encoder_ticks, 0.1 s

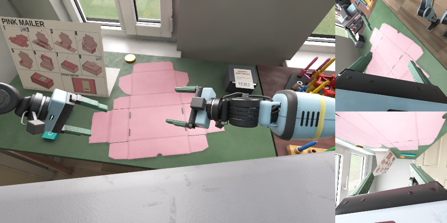R joints 82 53 -91 122 19 -18 26, 456 -61 167, 46 78 -41, -88 36 -31, 100. L joints 75 66 -68 116 109 -52 51, 416 184 180, 2 -74 -68, -30 64 -71, 100. Torso joints 446. Base. Head -6 58. Camera 160 -7 605, 53 -6 -85, -10 -99 0
2976,2652,1010,3437,2265,1847,2339,100,2905,2801,1271,3370,3291,1457,2633,100,446,0,0,2048,1980,2705

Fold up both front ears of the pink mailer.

2976,2640,1014,3442,2371,1699,2431,100,2940,2733,1225,3354,3177,1387,2714,100,446,0,0,2048,1980,2705
